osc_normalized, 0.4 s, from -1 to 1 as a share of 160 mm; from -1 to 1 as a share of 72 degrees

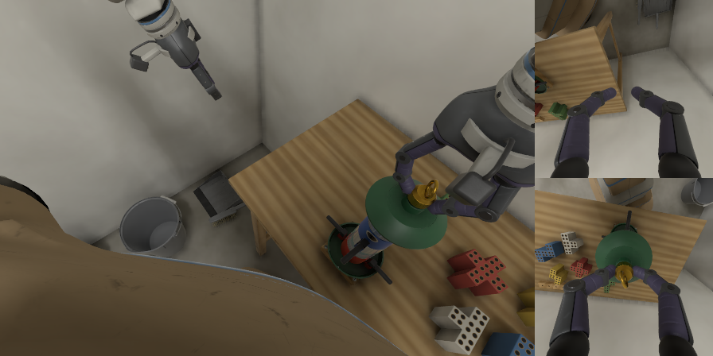R 277 -95 316, 1 0 -100, 40 92 0, 20, tips 0 -18 145, 0 18 146. L 424 302 232, 26 -22 -94, 64 77 0, 21, tips 0 19 146, 0 -19 146. Base. Head 23 60. Camera 79 29 591, 46 20 -87, 39 -92 0

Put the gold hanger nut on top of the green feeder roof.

[0.006, 0.012, -0.001, -0.001, 0.002, -0.419, 0.91, 0.000, -0.073, 0.035, 0.000, 0.102, 0.048, 0.000, 0.000, 0.000, 0.000, 0.000, 0.000, 0.66, 0.000, 0.000, 0.000, 0.000, 0.000, 0.000, 0.000, 0.000, 0.000, 0.000, 0.000]
